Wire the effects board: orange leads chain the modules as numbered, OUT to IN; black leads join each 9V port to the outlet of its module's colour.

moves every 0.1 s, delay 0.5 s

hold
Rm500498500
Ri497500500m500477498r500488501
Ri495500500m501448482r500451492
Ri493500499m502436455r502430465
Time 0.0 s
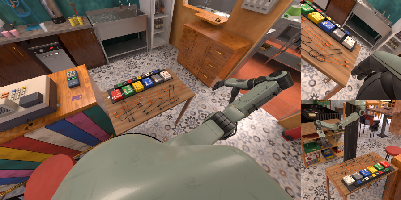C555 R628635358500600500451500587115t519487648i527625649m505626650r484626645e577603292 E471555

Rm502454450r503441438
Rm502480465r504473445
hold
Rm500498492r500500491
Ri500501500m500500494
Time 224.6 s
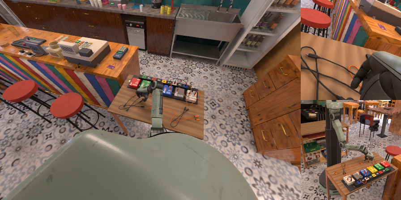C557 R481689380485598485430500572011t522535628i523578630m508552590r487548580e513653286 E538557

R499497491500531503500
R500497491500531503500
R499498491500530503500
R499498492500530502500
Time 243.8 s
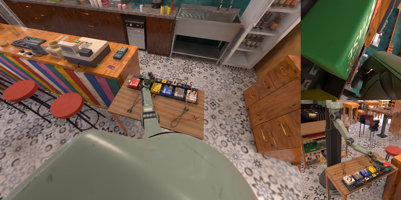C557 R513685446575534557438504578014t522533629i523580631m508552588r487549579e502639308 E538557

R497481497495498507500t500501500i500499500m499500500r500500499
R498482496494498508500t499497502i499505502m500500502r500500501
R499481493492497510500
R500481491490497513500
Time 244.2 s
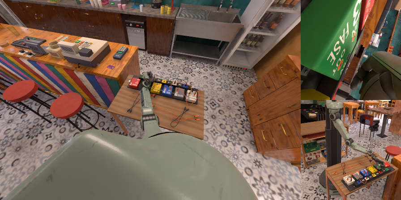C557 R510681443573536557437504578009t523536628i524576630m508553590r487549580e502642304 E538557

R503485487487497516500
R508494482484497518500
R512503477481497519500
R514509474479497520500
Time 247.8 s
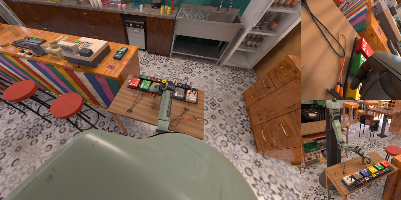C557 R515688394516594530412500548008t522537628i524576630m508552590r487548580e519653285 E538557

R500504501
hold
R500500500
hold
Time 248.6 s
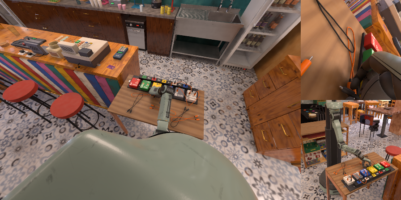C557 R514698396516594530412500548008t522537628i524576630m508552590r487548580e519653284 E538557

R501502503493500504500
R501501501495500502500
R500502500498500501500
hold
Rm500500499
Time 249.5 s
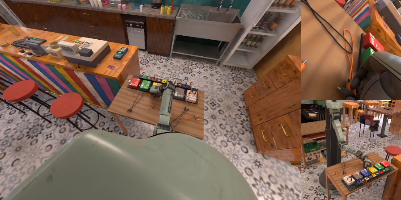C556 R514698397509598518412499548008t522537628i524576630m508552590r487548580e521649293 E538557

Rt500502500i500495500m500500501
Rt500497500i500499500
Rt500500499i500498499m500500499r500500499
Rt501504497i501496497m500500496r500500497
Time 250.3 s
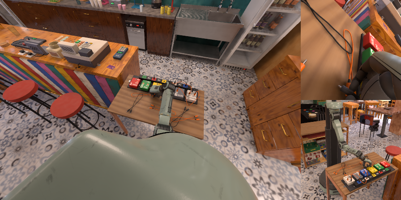C556 R514698397509598519412499548002t522540629i524570631m508552590r487548580e521649292 E538557

Rt501507498m500500496r500500497
R501502500t501505498i501495498m500500498
Rt500502499i500498499m500500501r500500501
Rt500499500i500500499m500500503
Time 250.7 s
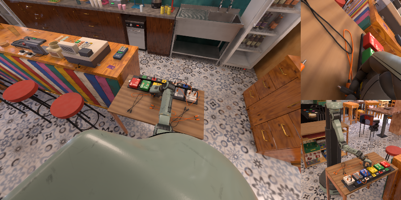C556 R514698397509598518412499548000t522541627i525568630m508552585r487549576e521649292 E538557

Ri500501500m500500502
Rt500499500
Rt500499500i500501500
hold
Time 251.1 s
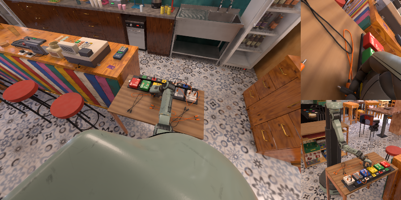C556 R514699397509598518412500548000t522542628i525568630m508552581r487549573e521649293 E538557

Rt500499499
hold
hold
Rt500501501
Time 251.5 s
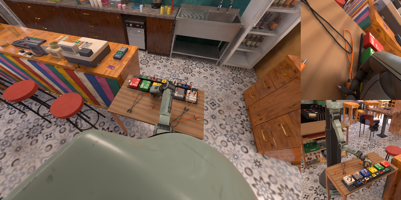C556 R514698397509598518412499548002t522540628i524570630m508552583r487549574e521649293 E538557

R500501500t500502501
R500499500r500500501
Rt500501500
hold
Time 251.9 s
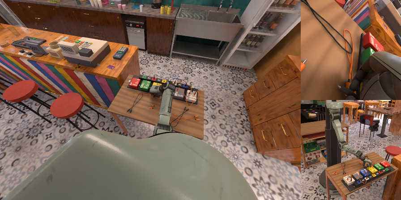C556 R514698397509598518412499548003t522539627i524570630m508552583r487549574e521649293 E538557

hold
Rt500503500i500497500m500500507r500500505
Rt500505501i500496501
Rt500501500i500499500r500500503
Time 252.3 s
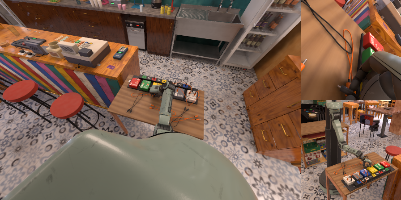C557 R514698397509598518412500548002t522540628i524570630m508552583r487549575e521649292 E538557

Rt501503498i501497497m500501500r500500499
Rt501505497i501495496m500500496r500500496
hold
Rm500500496r500500496
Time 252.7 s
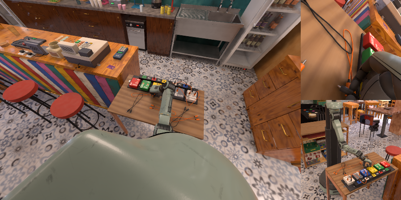C557 R514698397509598518412500548000t522541628i524570631m508552587r487548578e521649293 E538557

Ri501495498m500500496r500500497
Rt500503498i500497498m500500496r500500497
Rt500502499i500498499m500500496r500500497
Ri500499499m500500496r500501497
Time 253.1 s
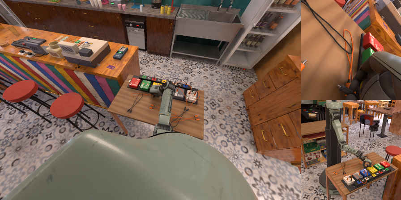C557 R514698397509598518412500548000t522542628i524569630m508552587r487549577e521649292 E538557

R500498499m500501497
R500494499i500497499r500501498
R499488499r500501499
R498480500501500499500
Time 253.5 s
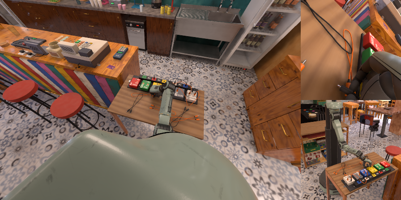C557 R514698397509598518412500548000t522542628i524569630m508552582r487549573e521649293 E538557

R492474504504501498500
R485471512507501496500
R477472521511501493500t500503499
R469474529515502490500
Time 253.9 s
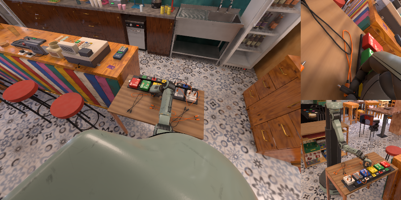C557 R514696396509598518412500548000t522542628i524569630m508553578r487550570e521649292 E538557

R465477533518503489500t501504499
R463479535519503488500t501505498i501496499r500501499
R463482536519503488500m500501499
R462484537519503487500t501506498i501495498m500501498r499501498
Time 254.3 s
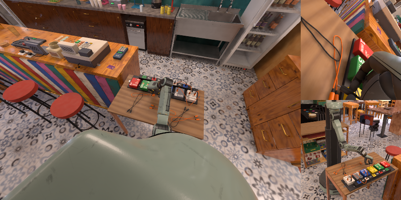C556 R509685401514596526413500549000t522542628i524569630m508553578r487550570e519649293 E538557

R462486538520503487500t501506497i501494497
R461489538520502487500t501507497
R465492534519502488500
R471496528515502490500t501507497i501493497
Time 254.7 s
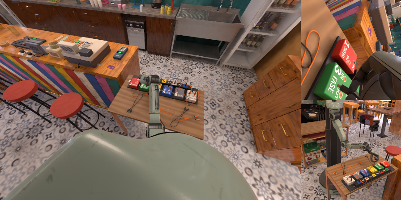C557 R495674416531582548415501553000t522542628i524569630m508553578r487551569e510649294 E538557

R476500523513501491500
R479501521511501492500
R483504516509501494500
R488504511506500496500
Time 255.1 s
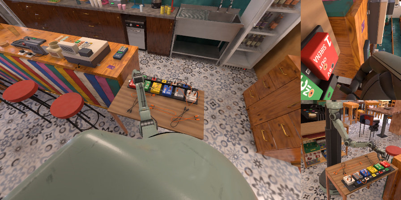C557 R479668434547558566418502557000t522543628i525569630m508554576r486552568e499646298 E538557

hold
Rt500506497i501494497m500500499
R501500500t500504498i500497498
Rt500503499i500497499m500500501
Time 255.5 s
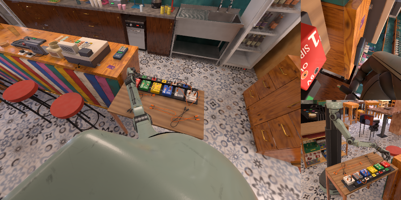C557 R469666444556539573420501560000t522543628i524568630m508554576r486552568e491640304 E538557

R500503500r501499501
R500508500500499499500m500499502
R500513500500499498500m500499502r500499502
R501518501500500498500
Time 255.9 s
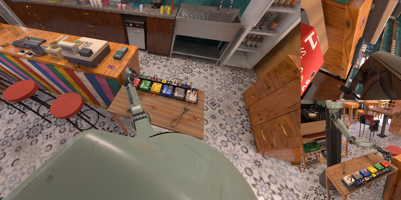C557 R467667446557535575420501560000t522543628i524568630m508554576r486552568e489638306 E538557

R500521501
R500520500
R500516500
R500512500
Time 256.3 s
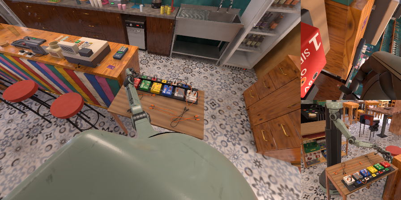C557 R467669446556534575420502559000t522542629i524569631m508553577r487551569e489638306 E538557

R500509500
R499506499
R498504498
R498503497499500499500
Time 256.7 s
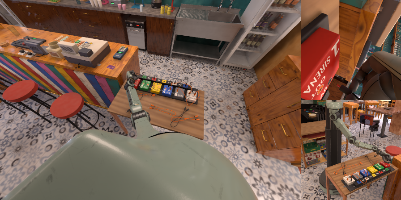C557 R467678446557534575420503560000t522542629i524569631m508553578r486550570e488636307 E538557

R499503498t501504498i501496498
Rt501505498i501495498m500501499r500501499
R500502500t501506497i501494497m500501498
Rr500501498
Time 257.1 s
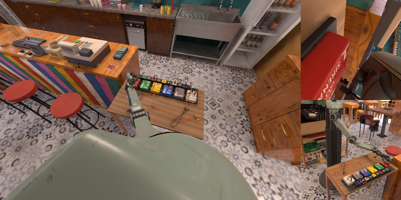C557 R467681446557533575420503559000t522542629i524569631m508553578r486550570e488635308 E538557

Rt502507497i501493497
Rt503513494i503488494m500500501r500499500
Rt504521488i504481488r500499501
Rt505524485i505477484r500500501
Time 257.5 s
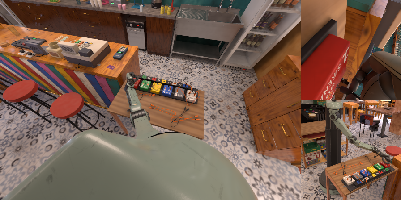C556 R466681446557533575420504559000t521543628i524569631m508554578r486551569e487635308 E538557

R501503499500500500500t504524486i504476483m500500499r500501500
Rr500501499
R500504499
R500505500m500500499
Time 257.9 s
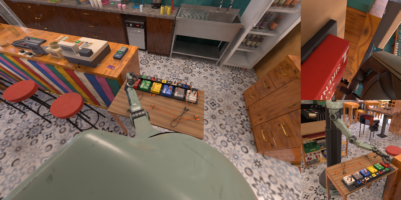C556 R466681446557533575420504559000t522544628i526569631m508554577r486551568e487635308 E538557

R501506500
R501506499
hold
hold
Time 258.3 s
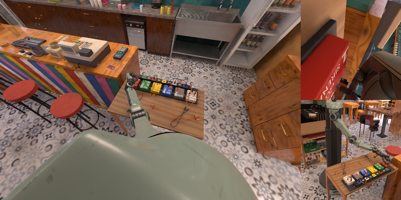C556 R466681446557533575420503559000t520545627i524568631m508554577r486552568e487635308 E538557

R501504499
R501501499t506519489i505479486r500500499
R501499500t505516492i504483489m500500499
R501497500500500501500t504512494i503486492
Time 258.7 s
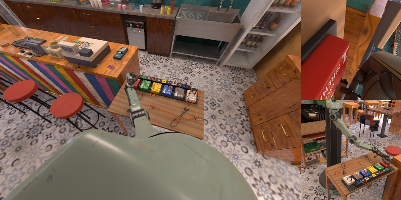C556 R466681446557533575420503559000t520546627i524568631m508554576r486552568e487635309 E538557

R501497501501500502500t503510496i502488494
R501499502502500502500t503506498i502492496m500501499r500501499
R501502501t502503499i500495497
R500504499m500500501r501500500
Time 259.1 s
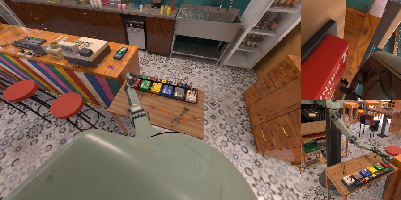C557 R466681446557533575420504559000t520545627i524568631m508554576r486552567e487635308 E538557

R500503498r500499501
R500503498
R500503499i501494497
Rt502506498i501493497
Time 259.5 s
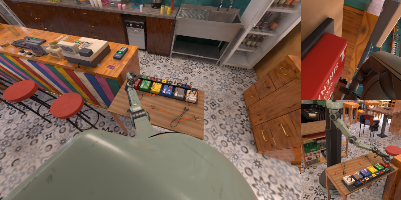C557 R466681446556534576420501559000t521544628i525569631m508555574r486552566e488636308 E538557

hold
Rt503507498i502492496
Rt503510496i502489494m500500501r500500501
Rt504518491i504482489m500499502r500499502
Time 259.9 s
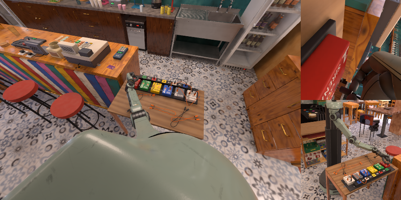C556 R466681446556533576420500559000t521544628i524569631m508554576r486552567e488636308 E538557

Rt505524486i505476483r500500501
Rt506524486m501500500
Rm500501499
R501504499r500500499
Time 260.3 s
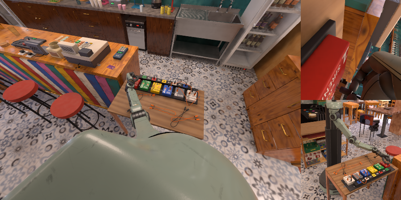C556 R466681446556533576420500559000t521544628i525569631m508554576r486552567e488636308 E538557

R501506499
R501508499
R502511499
R502514498
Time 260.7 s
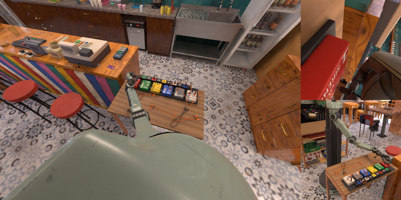C556 R466681446556533576420500559000t520545627i524569631m509554577r486551568e488636308 E538557

R503517498
R503519499
R504519499
R504519498
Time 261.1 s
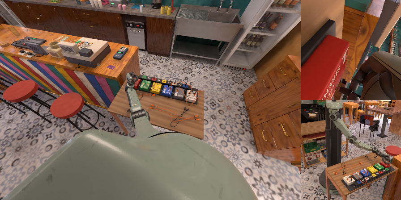C556 R466681447556533576419500559000t520545627i524569631m508554576r486551567e488635309 E538557

hold
hold
hold
R508512499t509522488
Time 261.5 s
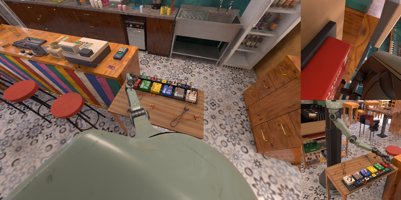C556 R465682448556532576419499559000t517546627i524569631m508554576r486551567e487634311 E538557

R508508499t508515492i503483489m500499502r500499503
R507505500t506500500i501498496m500500507r501497507
R507502499t504489501i498509499m500497510r500498508
Rt504487503i497511500m500498509r500499507
